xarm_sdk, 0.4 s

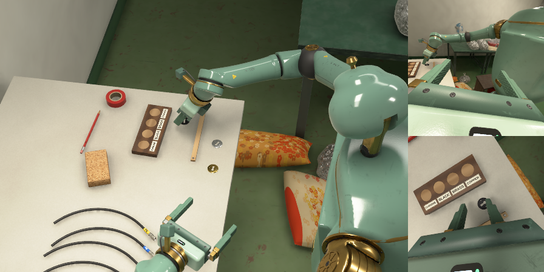R 612 -354 44, 45 -9 -89, -21 -98 -1, 44. L 391 126 286, -34 -94 -7, -94 35 -4, 110. Camera 156 936 1564, 19 -62 -76, -96 -28 -1
right.set_servo_cartesian([612.5, -354.3, 43.7, -179.3, -27.5, -12.6])
right.set_gripper_position(339)
left.set_servo_cartesian([390.6, 126.3, 286.0, -151.9, -85.5, -138.4])
left.set_gripper_position(850)

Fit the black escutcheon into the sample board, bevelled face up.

right.set_servo_cartesian([618.0, -371.7, 38.9, -179.5, -26.8, -14.0])
left.set_servo_cartesian([390.6, 126.1, 285.9, -151.8, -85.5, -138.4])
